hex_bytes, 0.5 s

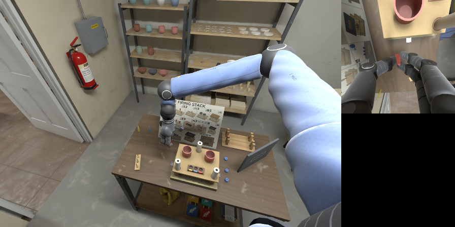R -11 745 551, 1 100 0, -39 1 -92, 0, tips 0 -12 177, 15 13 179, -15 8 177. Base. Camera 907, 0 69 73, 100 0 0

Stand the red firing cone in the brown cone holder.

C4CA57667804810B35FFF800800800800800800800800800800800800
